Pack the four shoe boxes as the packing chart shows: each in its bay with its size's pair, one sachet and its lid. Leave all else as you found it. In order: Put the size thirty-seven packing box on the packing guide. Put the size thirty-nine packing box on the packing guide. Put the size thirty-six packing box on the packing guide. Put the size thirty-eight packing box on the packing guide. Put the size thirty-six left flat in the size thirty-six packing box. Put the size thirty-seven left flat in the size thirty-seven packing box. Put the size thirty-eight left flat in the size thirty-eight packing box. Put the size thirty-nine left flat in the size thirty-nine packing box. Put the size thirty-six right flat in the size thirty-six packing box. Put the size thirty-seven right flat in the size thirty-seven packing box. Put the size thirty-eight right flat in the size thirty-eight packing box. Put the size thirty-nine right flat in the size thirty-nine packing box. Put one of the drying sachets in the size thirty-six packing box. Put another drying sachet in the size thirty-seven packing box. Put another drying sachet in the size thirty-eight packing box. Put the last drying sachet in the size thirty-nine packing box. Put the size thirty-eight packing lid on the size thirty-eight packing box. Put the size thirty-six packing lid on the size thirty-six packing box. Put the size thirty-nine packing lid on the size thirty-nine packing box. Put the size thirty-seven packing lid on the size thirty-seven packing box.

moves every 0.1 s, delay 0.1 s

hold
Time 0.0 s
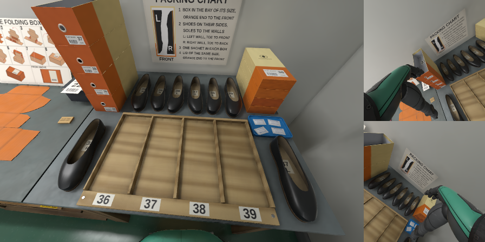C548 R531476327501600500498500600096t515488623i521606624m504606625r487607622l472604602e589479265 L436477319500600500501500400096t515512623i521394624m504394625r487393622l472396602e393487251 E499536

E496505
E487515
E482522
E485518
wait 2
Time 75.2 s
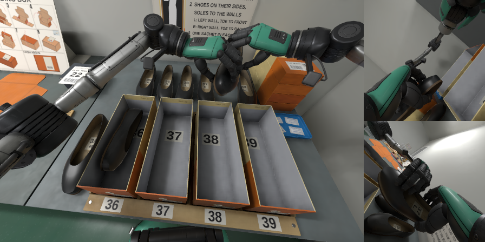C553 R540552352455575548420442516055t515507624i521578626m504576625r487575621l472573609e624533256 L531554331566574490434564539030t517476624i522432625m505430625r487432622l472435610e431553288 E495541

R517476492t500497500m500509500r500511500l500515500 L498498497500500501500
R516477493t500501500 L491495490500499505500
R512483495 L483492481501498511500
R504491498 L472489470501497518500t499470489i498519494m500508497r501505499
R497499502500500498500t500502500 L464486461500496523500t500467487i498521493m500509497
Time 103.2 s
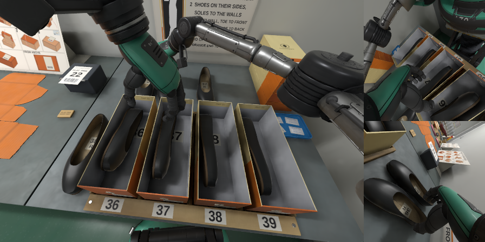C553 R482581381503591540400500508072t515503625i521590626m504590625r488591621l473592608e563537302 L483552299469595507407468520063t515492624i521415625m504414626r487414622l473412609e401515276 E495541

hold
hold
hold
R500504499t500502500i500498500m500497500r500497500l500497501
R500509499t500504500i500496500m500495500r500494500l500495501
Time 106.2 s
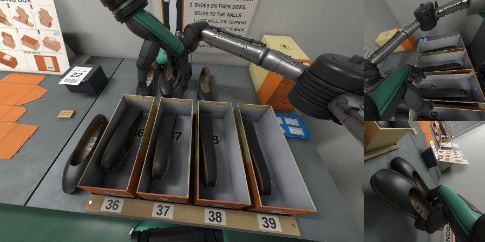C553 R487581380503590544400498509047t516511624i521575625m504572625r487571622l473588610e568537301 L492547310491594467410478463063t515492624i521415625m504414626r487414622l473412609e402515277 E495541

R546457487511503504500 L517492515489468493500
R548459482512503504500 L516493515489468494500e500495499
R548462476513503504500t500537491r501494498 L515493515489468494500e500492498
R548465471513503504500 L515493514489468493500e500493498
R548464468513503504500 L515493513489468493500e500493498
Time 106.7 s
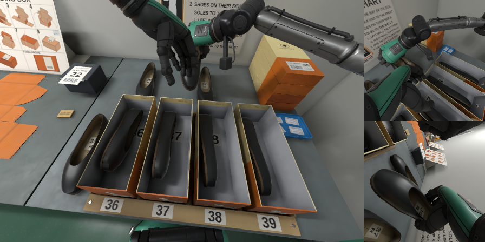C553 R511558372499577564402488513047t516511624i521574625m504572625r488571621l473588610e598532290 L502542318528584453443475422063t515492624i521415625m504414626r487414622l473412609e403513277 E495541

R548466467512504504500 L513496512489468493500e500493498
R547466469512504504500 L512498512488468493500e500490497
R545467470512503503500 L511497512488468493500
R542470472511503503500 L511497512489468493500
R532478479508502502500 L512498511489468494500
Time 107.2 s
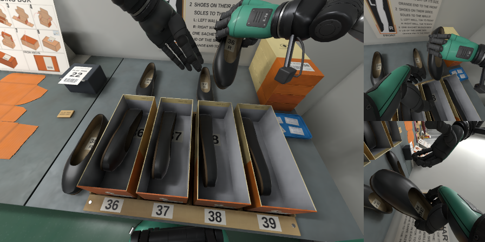C553 R537540356499559580404477515047t516511624i521574625m504572625r488571621l473588610e621529263 L511540325564568464491460409063t515492624i521415625m504414626r487414622l473412609e403508276 E495541

R521485487505501501500 L513498511489468494500
R510492494503501501500 L512498512488468493500e513482501
L513499511489469493500
Rt499537491m500489497r501495499 L516501509491474494500
R500500500499500500500 L518504507493480496500
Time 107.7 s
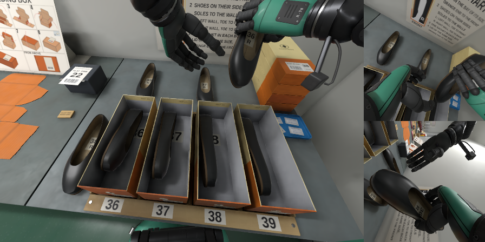C553 R544534351499553585405474515047t516511624i521574625m504572625r488571621l473588610e627528249 L519539332584554495534441427063t515492624i521415625m504414626r487414622l473412609e409500277 E495541

L517505504495488498500
L513506502498495499500
L507504500
L502500499500499500500
L500499499
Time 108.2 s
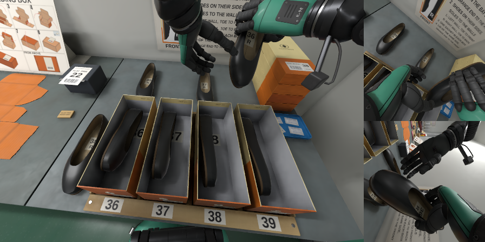C553 R544534352499554584405474516047t515511624i521574625m504572625r488571621l473588610e627528249 L525542334585552505543435437063t515492624i521415625m504414626r487414622l473412609e417498281 E495541

R500499499
L501501500t500497500i500503500m500503500r500503500
L505504499501501499500t500494500i500506500m500505500r500505500l500503500
L510507498502502499500m500505500
L518510495501503499500t500495500i500505500m500505500r500505500e511501505
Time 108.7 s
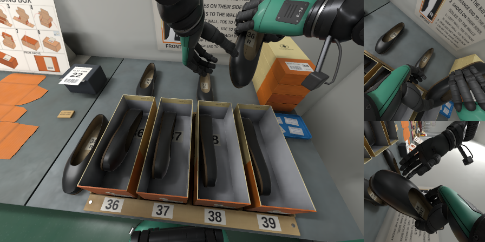C553 R544534351499554584405474516047t515511624i521574625m504572625r488571621l473588610e627528249 L527543334586551505542436436056t515489624i521418625m504417626r487417622l473414610e418498281 E495541

L524510494501502499500t500496500i500505500m500505500r500505500l499503499e517499506
L523508494t500496500i500505500m500506500r500505500l500504500e520498506
L519504495t500496500i500505500m500506500r500505500l500504500
L510501497t500496500i500505500m500506500r500505500l500505500
L503500499i500505500m500506500r500505500
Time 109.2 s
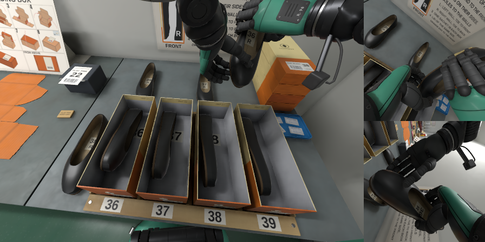C553 R544534351499554584405474516047t515511624i521574625m504572625r488571621l473588610e626528249 L538547332586550503540436434042t515483624i521426625m504426626r487425622l473419609e426498284 E495541

Lt500496500i500504500m500506500r500505500l500504500
Lt500496500i500505500m500506500r500505500l500505500
Lt500496500i500505500m500506500r500505500l500505500
Lt500494499i500503499m500502499r500506500l500507500
Lt501480496i500508498m500504498l500508500
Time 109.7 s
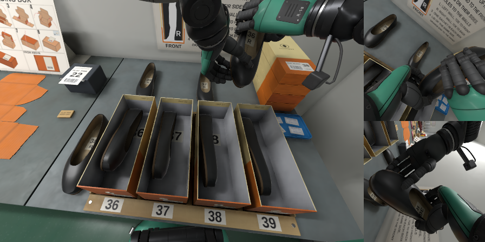C553 R544534351499554584405474516047t515511624i521574625m504572625r488572621l473588610e627528249 L538547332586550503540436434033t515480625i521431626m504433626r487432622l473426609e427498284 E495541

Lt503468489i500514495m501507496r501504499
Lt503465488i499516495m501509496r501506498
Lt503465487i499519494m501511496l500502500
Lt503466488m500512496l500503500
hold
hold
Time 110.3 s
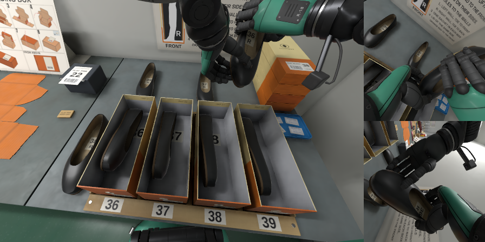C553 R544534351499554584405473515047t515511624i521574625m504572625r488572621l473588610e627528249 L538547331586550503539436434030t515477624i521432625m504433625r488433622l473435609e427498284 E495541

hold
Rt500529495i499485497m500491498r500496499
R500498499t500510499i500495499m500497499r500499500l500501500
Rt500499500i500501500m500501500r500501500
R500498498t500499500i500501500r500502500l500501500
R501494496t499499500i500502500m500502500r500502500l500502499
R502488492t500499500i500502500m500503500r500503500l500503499
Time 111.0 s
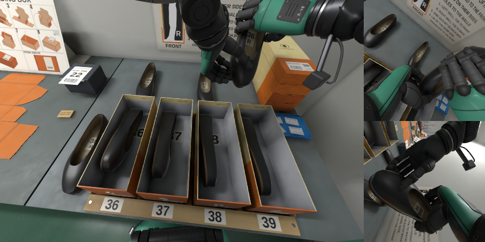C553 R544534351499554584405474515052t515508624i521576625m504574625r488573622l473589609e627527249 L538547332586550503540436434030t516477624i520432625m504433625r488434622l473436609e427498284 E495541

R505479485t500496500i500506500m500507500r500507500l500506498 Lt502465487i500518495m500509497r500504499
R510473481t500494500i500511500m500513500r500514500l499510496 L498499499501501500500
R523472486t500494500i500512500m500514500r500515500l500508497 L492499499505506501500
R536474493t500498500l499508497 L484500499509511502500
R548478502l499505498 L475501499514516504500t499466487i500520494m501509497
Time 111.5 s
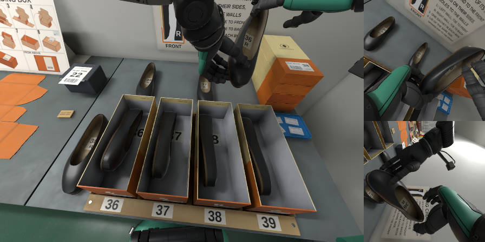C553 R552522344499554584405474516071t515502624i521588625m504588625r488588622l473597606e628526242 L536547331586551501537440429029t518477624i520431625m503434625r487436621l473436609e425499284 E495541

R553482507l500501499 L468502499518521505500e464506487
R544488507r499501500l500499501 L464502499520525505500
R529492505l500498501 L462501498521526505500
R514495503l500496502 L461501498521526506500t498466487
R504498501 L462502498521526506500
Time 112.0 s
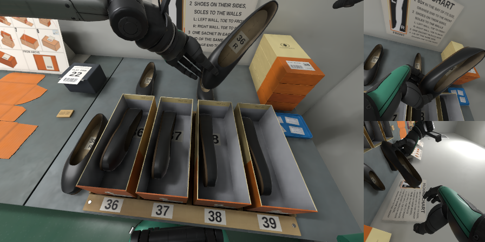C553 R574514347499554584405474515072t515503624i521590625m504590625r487591622l472598606e629526234 L517548330577562485505472404029t518477624i521431625m504434625r487436621l473436609e406504276 E495541

Rl500496502 L463502497521526506500
Rl500497501 L463502497521526506500e472523480
L465501495521527505500e477522481
Re500502500 L468500493521527505500e481523482
Rl500499500 L472500489522526506500
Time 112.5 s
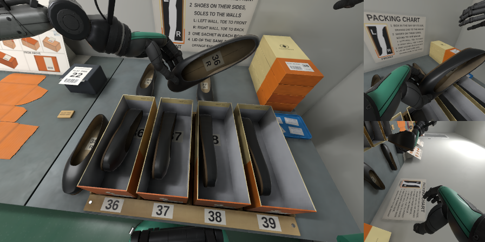C553 R574515348499554584405474516072t515503624i521590625m504590625r487591622l472592608e629526235 L497550328561577479459508409029t516477624i521432625m504434625r487435621l473436609e390516266 E495541

Rl500499501 L476500486521526506500
Rl501498501 L478499484521527506500t498466487
L479499483521527506500
Rl500501500 L479499482521527506500
L479499482521527506500
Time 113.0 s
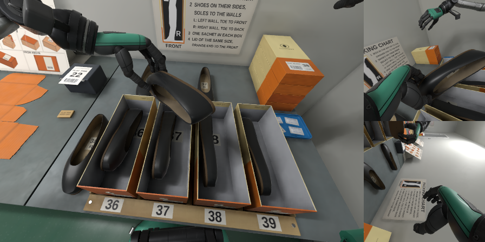C553 R574514347499554584405474516072t515503624i521590625m504590625r487591622l473591609e629526235 L483550320542590488421530447029t514477624i521432625m504434625r487434622l473436609e383525258 E495541

L479499482520527505500
L480500482520526506500e494501489
L481502484519524506500
L483504485516522505500t502465487i499517494
L489506489511516504500
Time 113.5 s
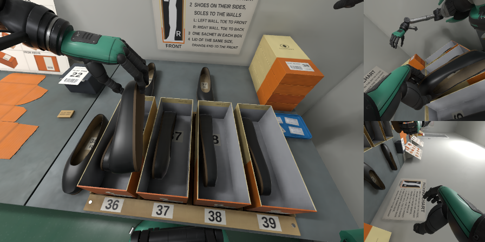C553 R574514347499554584405474516072t515503624i521590625m504590625r487591622l473592608e629526235 L472551312531595507405531501029t513477624i521433625m504433625r487434622l473436609e379528251 E495541

L493506494506509502500
L497505497502504501500
hold
hold
hold
Lt503465487m501509497
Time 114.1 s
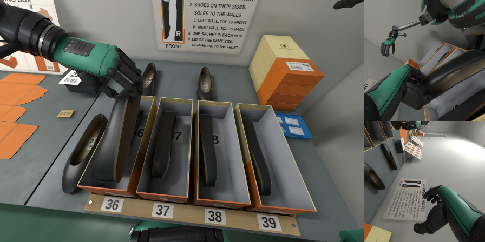C553 R574514347499554584405474516072t515503624i521590625m504590625r487591622l473592608e629526235 L469553310530595511405528515029t514477624i520432625m504433625r487434622l473436609e378529249 E495541

hold
L500503501500502501500
L501509502501503502500
L503519502
L504526500502500501500
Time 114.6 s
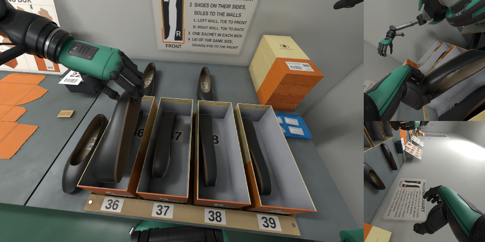C553 R574514347499554584405474516072t515503624i521590625m504590625r487591622l473592608e629526235 L470556311529595512405526518029t514477624i520432625m504433625r487434622l473436609e379530250 E495541

L503527499502499500500
L501526499501498499500
L498525499500497498500
L494524500500497497500e496504490
L493521500500498496500
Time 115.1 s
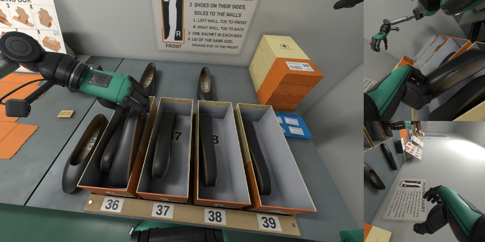C553 R574514347499554584405474516072t515503624i521590625m504590625r487591622l473592608e629526235 L470571311530594514405528515029t514477624i520433625m504433625r487434622l473436609e378534248 E495541

L494517500500498495500t504465487
L497512500500499496500
L498508500500499498500
hold
hold
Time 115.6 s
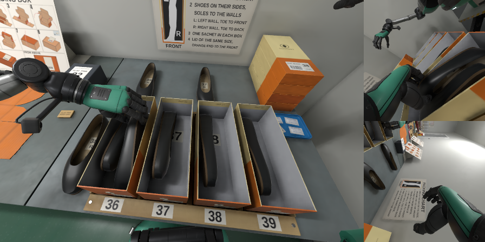C553 R574514347499554584405474516072t515503624i521590625m504590625r487591622l473592608e629526235 L468579311535592515407534513029t515477624i520432625m504433625r487434622l473436609e377536245 E495541

L500500499
hold
R499501500 Lt502473492i500513496m500507498r500504499
R495507504498499499500 Lt501491498i500505499m500502499r500501500
R488514508494498498500 L500499500t500501500i500499500m500499500r500499500l500499500
R477526515490498498500 L500498500t500501500i500499500m500499500r500499500l500498500
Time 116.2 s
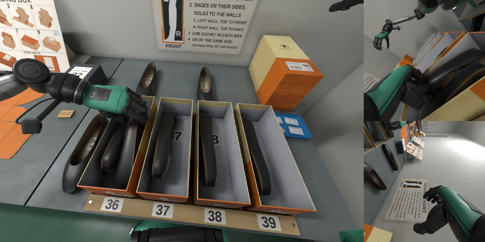C553 R573517349499556583404475515072t515503624i521590625m504590625r487591622l473592608e629526236 L468579311535592515407533513031t514478624i520432625m504433625r487433622l473436609e377536245 E495541

R468536522487497497500 L500495500t501501500i500498500m500498500r500498500l500497500
R463542525484496496500 L499491500t501501500i500498500m500498500r500497500l500497500
R461544526484496495500 L498486501t501505500i500494500m500494500r500493500l500493500
R460545526484496495500 L496479501t500509500i500489500m500490500r500489500l500487500
R460546526483496496500 L495472500t500512500i500485500m500485500r500485500l499481500
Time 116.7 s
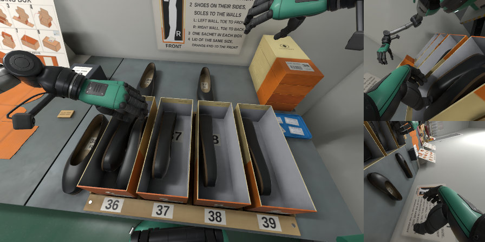C553 R554539360499576565402486514072t515503624i521590625m504590625r487591622l472592608e624526257 L468574311535592515407533513040t515482624i520427625m504428625r487428622l473430609e377536244 E495541

R461546527483496496500e467503552 L494464500m500488500r500488500l500487500
R461546527484496496500e463503548 L494460500t500505500i500495500
R463545525486496496500e461505542 L496465501t500501500l500497500
R466545522488497496500 L499475500
R472543518493498498500 L500487500l500498500
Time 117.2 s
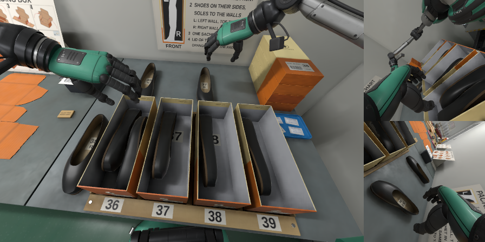C553 R534565373502592539400498509072t515503624i521590625m504590625r487591622l472592608e605529284 L465556311535592515407533512063t515493624i521415625m504414625r487414622l473413609e376531244 E495541

R478539514497499499500
R486530510
R491519506
R496509502
hold
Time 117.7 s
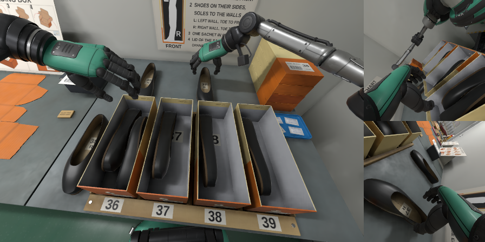C553 R524581378503594534400500508072t515503624i521590625m504590625r487591622l472592608e593535293 L465554311535592515407533513063t515492624i521415625m504414625r487414622l473412609e377531244 E495541

hold
hold
R500503500t500505500i500495500m500495500r500495500l500495501 L504498502497496498500
R500509499l500495501 L510496504492491497500
R501517499t500505500i500495500m500495500r500495500l500495500 L517494507486485496500
